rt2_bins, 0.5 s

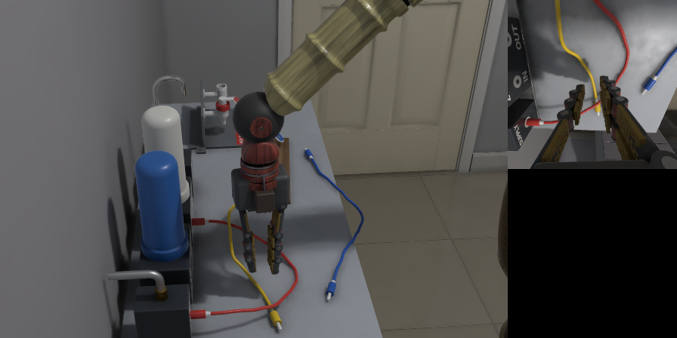R 723 -152 930, 3 10 -99, -96 29 0, 25. Camera 1125 622 1717, -37 -74 -56, -89 45 -1

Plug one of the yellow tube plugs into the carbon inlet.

0 126 134 122 128 129 141 206
